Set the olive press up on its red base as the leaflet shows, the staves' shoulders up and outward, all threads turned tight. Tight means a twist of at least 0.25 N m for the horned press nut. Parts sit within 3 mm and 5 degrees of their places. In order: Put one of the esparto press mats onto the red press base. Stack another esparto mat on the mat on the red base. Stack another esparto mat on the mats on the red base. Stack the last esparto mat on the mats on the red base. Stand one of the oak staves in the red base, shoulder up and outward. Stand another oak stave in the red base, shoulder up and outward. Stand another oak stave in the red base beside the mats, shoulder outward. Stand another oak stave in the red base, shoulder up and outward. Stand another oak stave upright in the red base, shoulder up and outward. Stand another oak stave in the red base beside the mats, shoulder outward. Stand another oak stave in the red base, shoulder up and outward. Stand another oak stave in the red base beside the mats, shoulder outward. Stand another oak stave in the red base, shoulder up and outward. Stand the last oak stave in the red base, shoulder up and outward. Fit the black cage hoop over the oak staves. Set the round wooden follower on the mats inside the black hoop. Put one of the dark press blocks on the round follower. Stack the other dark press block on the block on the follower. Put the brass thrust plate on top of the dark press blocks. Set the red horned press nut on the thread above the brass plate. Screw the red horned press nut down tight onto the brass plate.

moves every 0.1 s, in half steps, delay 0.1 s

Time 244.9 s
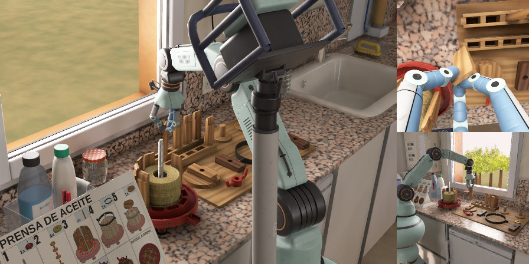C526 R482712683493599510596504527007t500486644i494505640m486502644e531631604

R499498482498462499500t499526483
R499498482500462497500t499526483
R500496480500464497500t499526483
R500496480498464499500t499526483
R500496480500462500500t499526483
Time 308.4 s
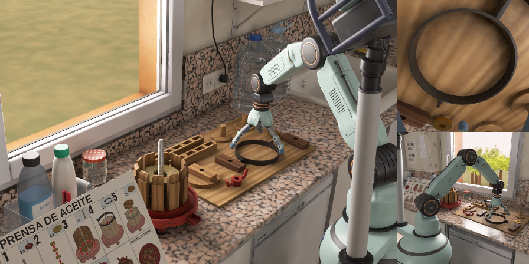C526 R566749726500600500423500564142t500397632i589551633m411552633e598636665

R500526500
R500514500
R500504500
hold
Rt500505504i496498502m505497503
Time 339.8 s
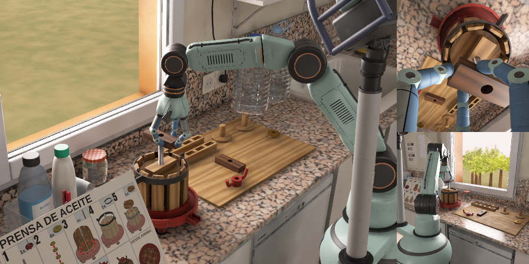C526 R489694623498600503422496563037t500478645i526515646m476514646e576626615

R500558500
R500560500t500502499
R500552500
R500538500
R500524500
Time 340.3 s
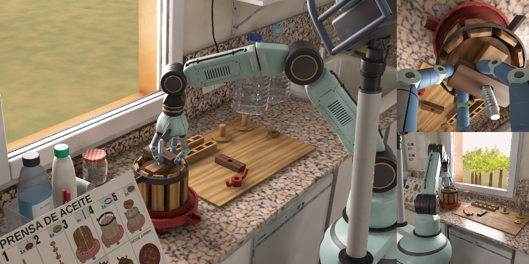C526 R488709623498600503422496563038t500478645i526515646m476514646e574627615

R500512500
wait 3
Rt500501500i490498497m510498497
Rt500499500i499500500m501500500
Rt500498500i502501500m498501500
Rt500496500i503502500m497502500
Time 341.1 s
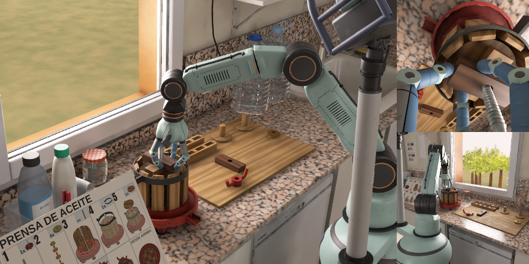C526 R488712623498600503422496563040t500477646i527515646m475514647e574628616

Rt500487501i509506500m491505500
Rt500487501i510506500m491506500
Rt500490501i505503500m494504500
Rt500495500i499500500
hold
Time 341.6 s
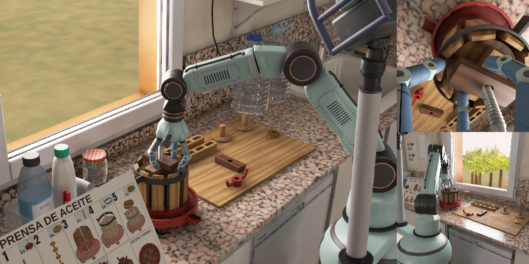C526 R488712623498600503422496563062t500464646i536521646m466520647e574628616

Ri498499500
R500486500t500494500i504502500m496502500
R500464500
R515450503
R541448508
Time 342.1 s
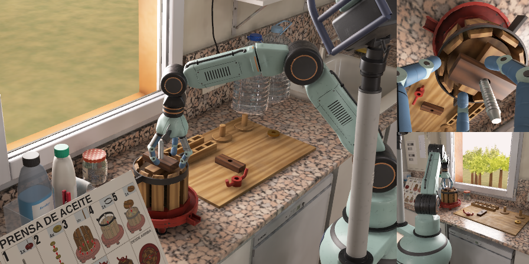C526 R489707623498600503422496563070t500457646i537521646m463521647e575627615

R566466521500502503500
R585494540
R587520557
R575536567500502500500
R562544575
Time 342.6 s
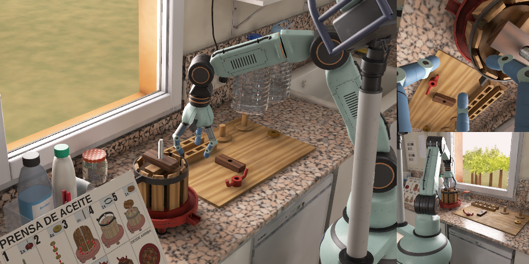C526 R506703631496600503423495563072t500456646i538522646m462522647e591617618

R557546581500502500500
R553548583
R548548587498502499500
R542548588
R539548588
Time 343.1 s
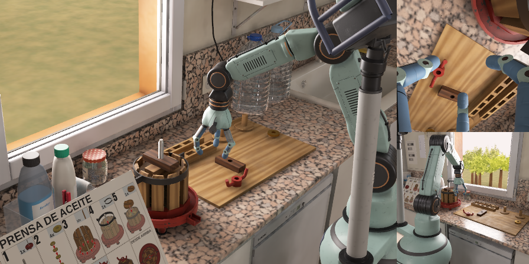C526 R522717656496600502424496565072t500456646i538522646m462522647e597615624

R541550590500502497500
R541548590
R541546590500500497500
R542546588500500497500
R545550585501502496500
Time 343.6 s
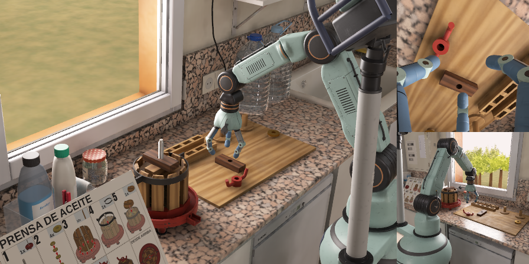C526 R533730680497600500424498565072t500456646i538522646m462522647e594620636

R547552584
R542554571
R530550547501500498500
R518538526
R507518510
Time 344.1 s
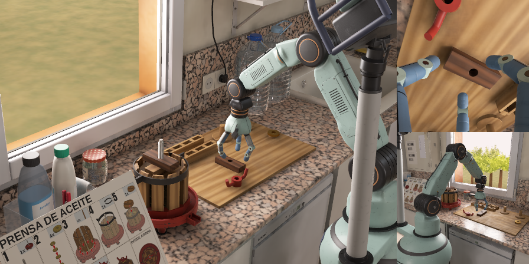C526 R544744698500600500425500566072t500456646i538522646m462522647e592627648

R502504501
hold
hold
R501516498498500499500
R503530500
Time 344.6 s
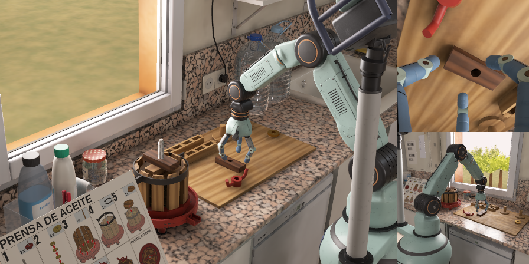C526 R544746698500600500425500566072t500456646i538522646m462522647e591628650

R502536501
R502534501
R503530500
R501522498
R500512500
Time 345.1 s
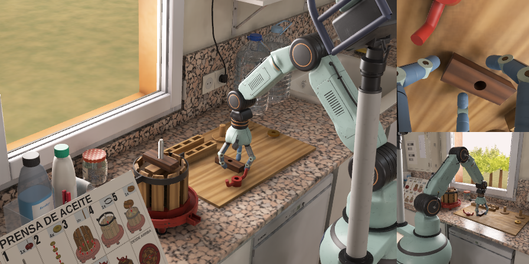C526 R545755698500600500425500566072t500456646i538522646m462522647e588632653

hold
hold
Rt500505500i496498500m504498500
hold
Rt500505500i496498500m504498500
Rt500505500i496498500m504498500
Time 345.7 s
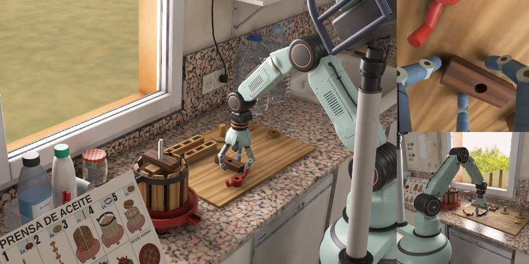C526 R545756698500600500425500566066t500459646i536521646m464520647e588633653

Rt500505500i496498500m504497500
Rt500505500i496498500m504497500
Rt500505500i496497500m504497500
Rt500505500i496497500m505498500
Rt500505500i496498500m505498500
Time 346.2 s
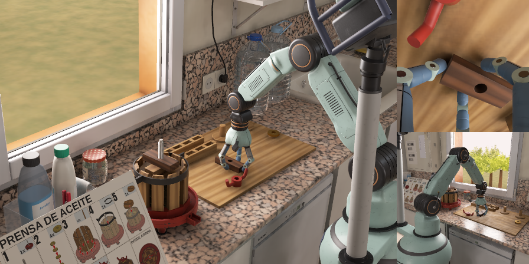C526 R545756698500600500425500566053t500467646i531518646m470517647e588633653

Rt500505500i496498500m505498500
Rt500505500i496498500m504497500
Rt500501500i499499500m502499500
Rt500505498i493496497m508496497
Rt500509496i486492494m514493494
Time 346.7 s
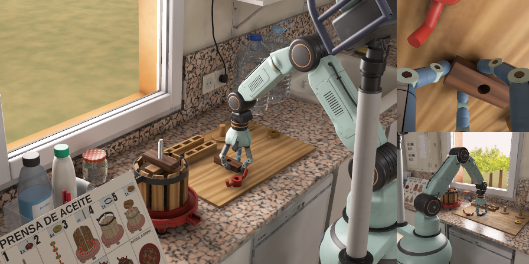C526 R545756698500600500425500566042t500473646i527515646m474514647e588633653

Rt500512495i483491493m518491492
hold
Rt500509497i484494494
Ri483494494
Ri483495494m517493493
R500496500
R498476499
R494452495500498500500
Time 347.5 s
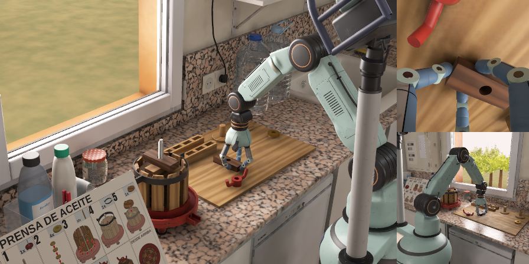C526 R545755698500600500425500566038t500476645i526513646m475513646e588632653

R479432482500494500500
R461420469499488502500
R448420459499482502500t500507497i483495494m518494493
R443424456499476502500
R445428457499472502500
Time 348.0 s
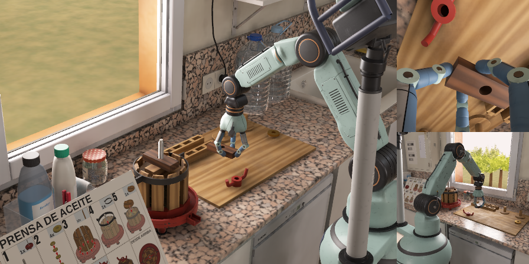C526 R537738692499600499419500559038t500476645i526514646m475513646e591626645

R448430457498466503500
R455436460498464503500i482496494m519495493
R460444463499464502500
R464450468499464502500
R467454471499464502500t500506498i481495493
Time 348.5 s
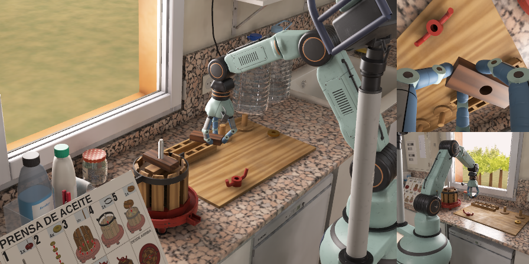C526 R524720681498600498405499532038t500477645i526514646m475514646e591622637

R470456470499464502500t500505498
R472458470499464502500
R474460471502464501500
R475462474502464501500m519495493
R474464471499464502500
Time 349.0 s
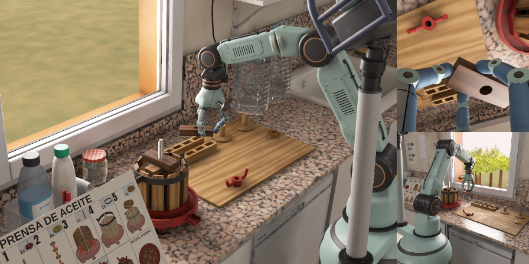C526 R516708673498600498400498499038t500477645i526514646m475514646e590621633

R474464471499464502500t500505499i481496493
R474464468502462501500t500504499
R474466468502464501500
R472466464502464501500
R470466463500464500500
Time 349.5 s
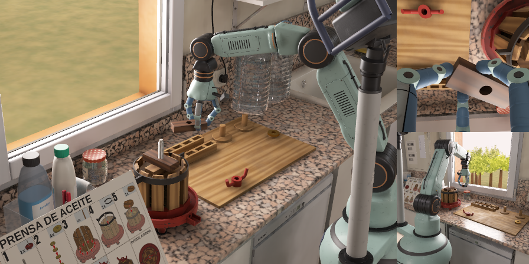C526 R509698665498600498406497465038t500476645i526515646m475514646e588621630

R467468461500464500500
R463468456502464501500
R459466448503464500500m519496493
R453468439501466498500
R443478429501468498500t500503499i481496493
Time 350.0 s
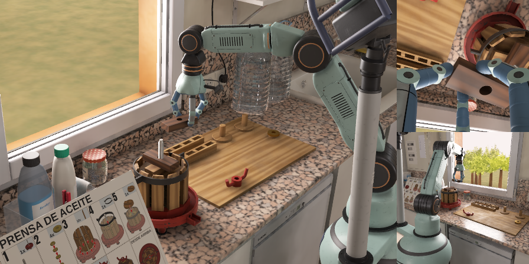C526 R500689653499600499423498436038t500476645i526515646m475514646e583623627

R440490426503472500500i481497493
R449508438503480500500
R465522460500490500500
R483518483
R496506495
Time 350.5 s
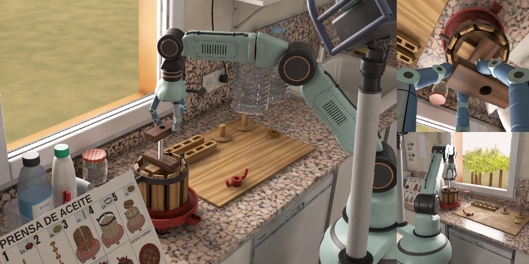C526 R486689637500600501439501421038t500476645i526515646m475514646e572631621

Rm520496492
hold
Rt500502499
R502508504496500502500m520497492
R504516505495500504500
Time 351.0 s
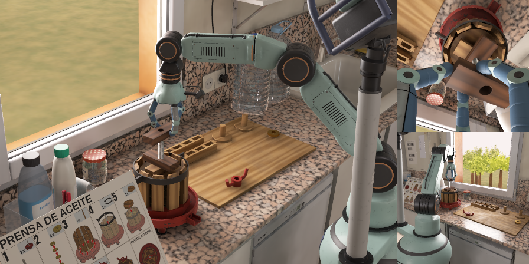C526 R486689636500600500439500421038t500476645i526515646m475514646e571631621

R504520505
R502524501
R500532500
R500538500
R500546500
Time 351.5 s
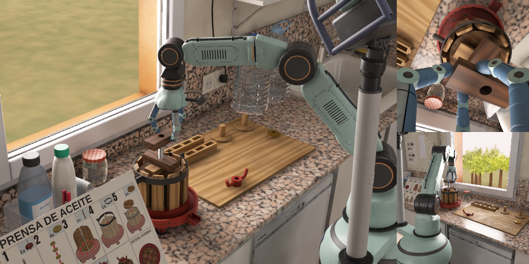C526 R486696637498600498439497421039t500476645i526515646m475515646e573630622

R500550500
R500540500m520496492
R500526500
R500514500
hold
